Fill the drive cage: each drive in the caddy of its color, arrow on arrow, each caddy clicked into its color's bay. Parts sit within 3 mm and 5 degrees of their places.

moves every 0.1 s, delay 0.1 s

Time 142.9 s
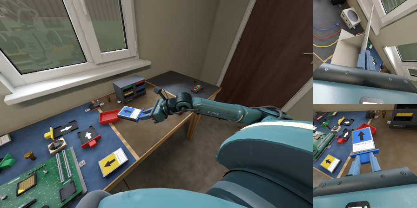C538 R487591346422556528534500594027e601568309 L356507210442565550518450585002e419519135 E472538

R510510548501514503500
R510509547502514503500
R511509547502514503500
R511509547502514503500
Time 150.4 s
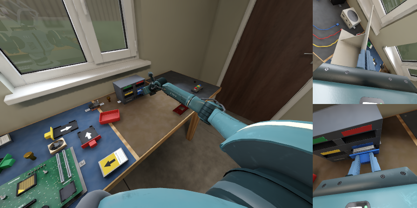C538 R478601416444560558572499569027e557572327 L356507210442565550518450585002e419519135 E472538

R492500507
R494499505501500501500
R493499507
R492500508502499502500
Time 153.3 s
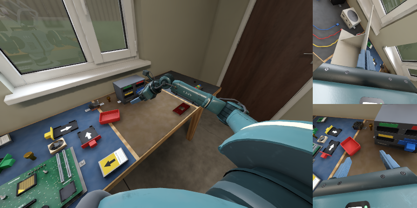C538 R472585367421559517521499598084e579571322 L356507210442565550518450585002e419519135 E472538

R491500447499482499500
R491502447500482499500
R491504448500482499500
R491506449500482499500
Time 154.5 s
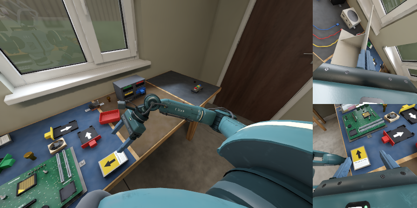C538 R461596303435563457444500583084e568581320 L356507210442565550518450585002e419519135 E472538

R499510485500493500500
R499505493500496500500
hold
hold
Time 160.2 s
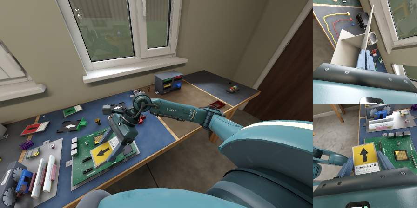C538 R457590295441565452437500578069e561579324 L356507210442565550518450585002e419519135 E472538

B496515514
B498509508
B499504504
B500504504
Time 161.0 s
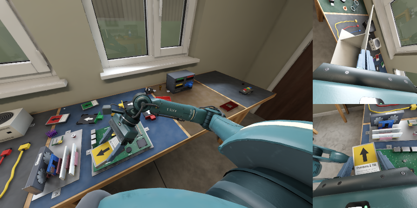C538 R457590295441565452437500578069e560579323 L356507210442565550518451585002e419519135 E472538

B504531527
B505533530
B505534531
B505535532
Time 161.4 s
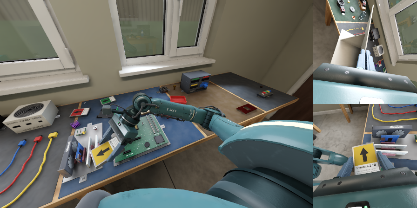C538 R457590295441565452437500578069e560579323 L356507210442565550518450585002e419519135 E472538

B505534531
B505532529
B504529526
B503525522
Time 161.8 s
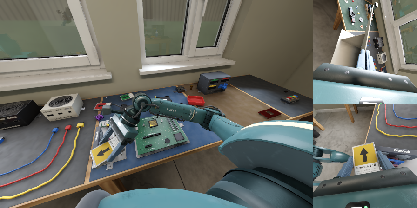C538 R457590295441565452437500578069e561579323 L356507210442565550518451585002e419519135 E472538

B503519518
B502513513
B501508508
B501504503
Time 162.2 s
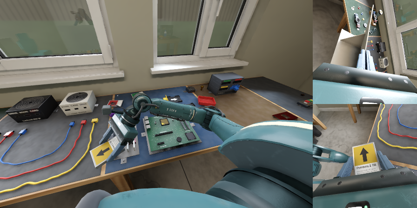C538 R457590295441565452437500578069e561579323 L356507210442565550518450585002e419519135 E472538

B504505505
B508511511
B512518519
B515524525
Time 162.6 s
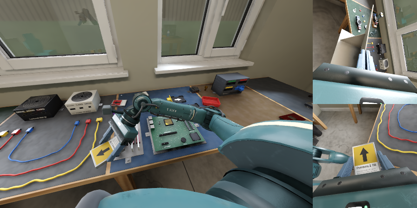C538 R457590295440565452437500578069e560579323 L356507210442565550518450585002e419519135 E472538

B518529529
B520533533
B521534535
B521534535
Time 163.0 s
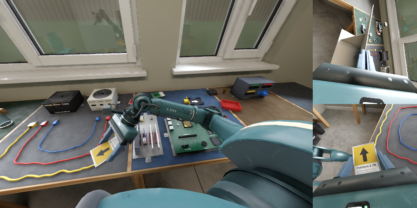C538 R457590295441565452437500578069e561579323 L356507210442565550518450585002e419519135 E472538

B521533533
B519531531
B517527528
B514522523
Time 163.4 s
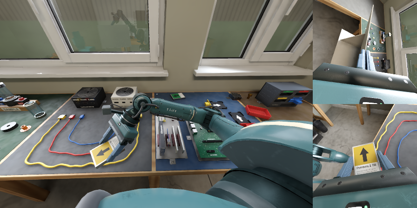C538 R457590295441565452437500578069e561579323 L356507210442565550518450585002e419519135 E472538

B510515516
B505509509
hold
hold
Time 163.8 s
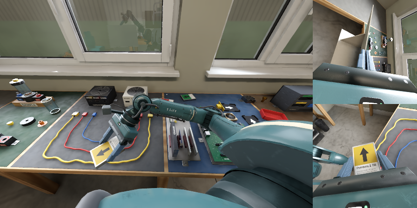C538 R457590295441565452437500578069e561579324 L356507210442565550518450585002e419519135 E472538

hold
hold
hold
hold
hold
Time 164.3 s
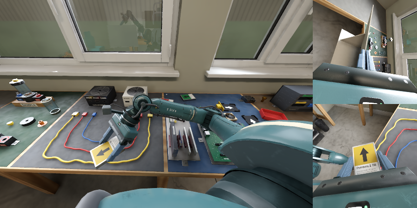C538 R457590295441565452437500578069e560579323 L356507210442565550518450585002e419519135 E472538

E496500
E479500
E457500
E444500
E452500
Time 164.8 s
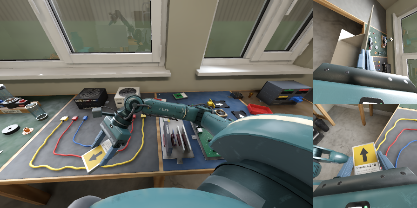C538 R448590288448565444427500568069e546579331 L359507190436565541506450587002e432519124 E464538

hold
hold
hold
hold
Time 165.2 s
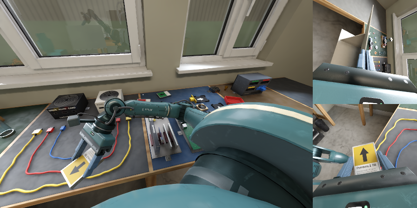C538 R442590282454565439420500561069e535579334 L364507175432565535497450587002e443519117 E458538

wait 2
R500498500
R500492500500502500500
R500483501500505500500
R500470502500509500500
R499459502500513500500
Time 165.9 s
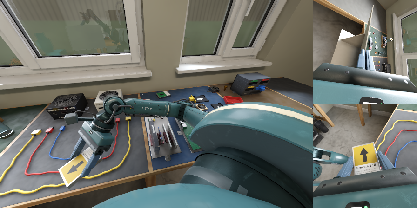C538 R442585282451565442424500565069e535576336 L364507175432565535497450587002e443519117 E458538

R499453504500515500500
R501452505500516500500
R503456507500517500500
R504460509500518501500
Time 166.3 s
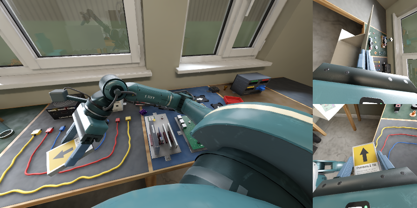C538 R442564284439565455441500581069e532565340 L364507175432565535497450587002e443519117 E458538

R506465511499518501500
R508469514499518500500
R511473517500518500500
R514476519500518500500
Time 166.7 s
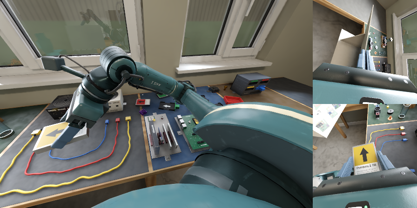C538 R445549290428565474466500594069e533555343 L364507175432565535497450587002e443519117 E458538

R516480521500518500500
R517482523500518500500
R518484524500518500500
R520486526500518500500
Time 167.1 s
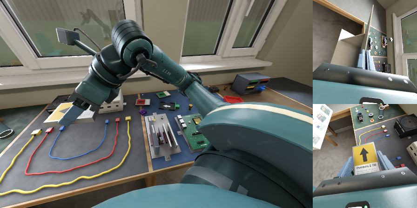C538 R452540299424565495493500600069e539547345 L364507175432565535497450587002e443519117 E458538

R522488527500518500500
R524490528500519500500
R524491528500519500500
R525491529500519500500
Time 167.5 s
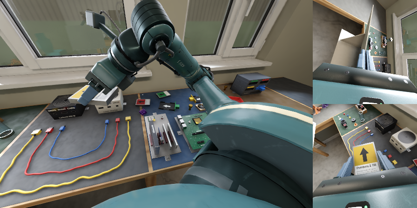C538 R462535311425565516521500598069e548542345 L364507175432565535497450587002e443519117 E458538

R526493530500518500500
R527494531500518500500
R527495531500518500500
R527496531500518500500
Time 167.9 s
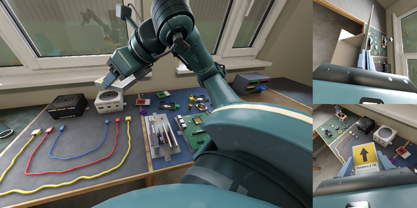C538 R474532325433565536547500588069e559540343 L364507175432565535497450587002e443519117 E458538

R528497531500519500500
R529497531500519500500
R530498531500518500500
R530499531501518500500
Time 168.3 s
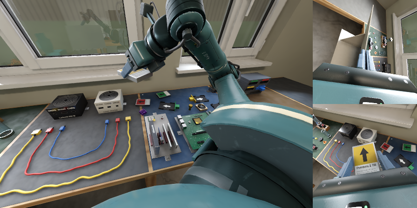C538 R486531338445565553570501571069e570539340 L364507175432565535497450587002e443519117 E458538

R530500531501519500500
R530500531500519500500
R531501531500519500500
R531502531500519500500
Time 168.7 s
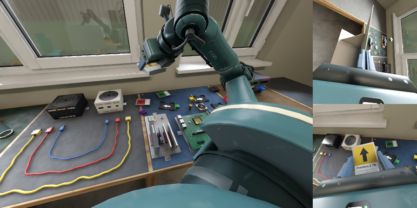C538 R500531352463565567587500549069e579539336 L364507175432565535497450587002e443519117 E458538

R531502531500518500500
R531502530500518500500
R530504529500519500500
R530505529500519500500
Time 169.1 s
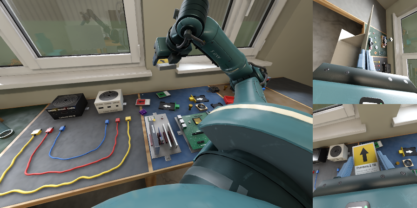C538 R514533366483565574598500522069e585539332 L364507175432565535497450587002e443519117 E458538

R529505528500518500500
R529506527501518500500
R529507526501518500500
R529508526500518500500
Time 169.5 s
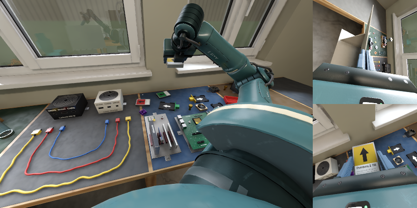C538 R527536378505565576600500494069e588540330 L364507175432565535497450587002e443519117 E458538

R528509525500519500500
R527511524500519500500
R526512524500518500500
R525513523500518500500
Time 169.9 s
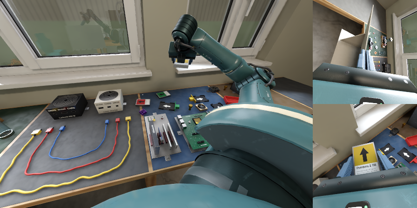C538 R539540389526565571594500466069e587541331 L364507175432565535497450587002e443519117 E458538

R525515521501518500500
R524517520501518500500
R522520518500518500500e495503504
R520522517500518500500e492504505
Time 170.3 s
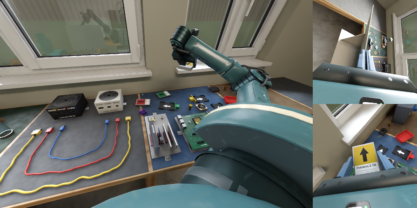C538 R550548399545565562581500441069e585543332 L364507175432565535497450587002e443519117 E458538

R518524515500518500500e489505507
R516528512500518500500
R513531510500518500500
R511536508500517500500
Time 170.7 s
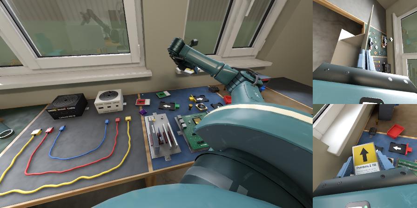C538 R558559405560565547561500421069e580546335 L364507175432565535497450587002e443519117 E458538

R509541505500517500500e488505506
R507544502500516500500e488503506
R504546501500516500500e486503506
R503549499500515500500
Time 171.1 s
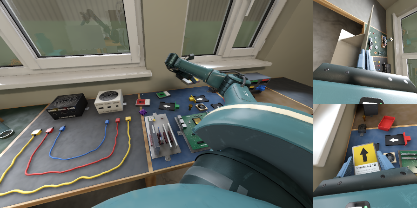C538 R562579407571565529538500408069e574548338 L364507175432565535497450587002e443520117 E458538

R501549499500514500500
R500546498500513501500e480512506
R500534498500509500500e485506504
R500521498500506500500e490505502
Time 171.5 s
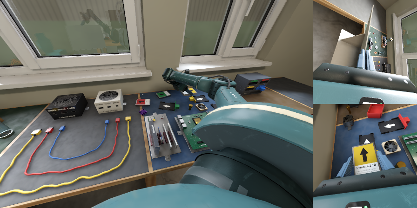C538 R563599406575564514518500402069e566553340 L364507175432565535497450587002e443519117 E458538

R500510499e495506500
R500503500e499503499
hold
hold
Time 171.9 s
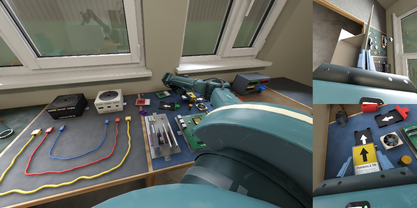C538 R563603406576565511514500401069e565555340 L364507175432565535497450587002e443519117 E458538

R506499501499500501500
R515498501498500503500
R525498502496500505500
R532497503495500506500
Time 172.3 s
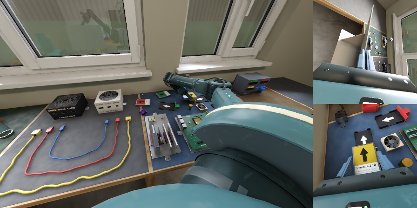C538 R568603406574567510515498401069e568554339 L364507175432565535497450587002e443519117 E458538

R535497504495500506500
R535498503494500507500
R530502503495500507500
R524505503496499505500
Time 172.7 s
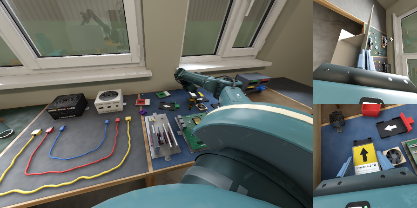C538 R583602408566575503515491402069e574551337 L364507175432565535497450587002e443519117 E458538

R515507502496499503500
R508506501498500503500
R503503500
R501500500500500500500
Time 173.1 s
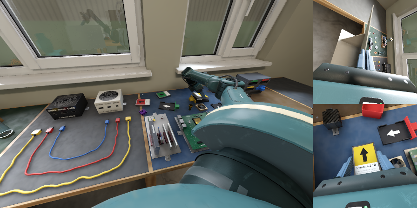C538 R589605408562579501516488402069e575551337 L364507175432565535497450587002e443519117 E458538

hold
hold
R500500500
R500502500
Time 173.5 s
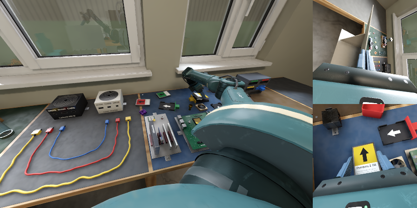C538 R588605409562579501516488402069e575551337 L364507175432565535497450587002e443519117 E458538

R500504500499500500500
R500505500
R500505500
R500505500
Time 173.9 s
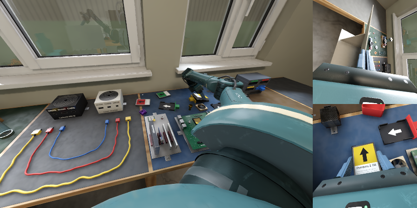C538 R589607409562579500516487402069e574552337 L364507175432565535497450587002e443519117 E458538

R500499500
hold
hold
hold
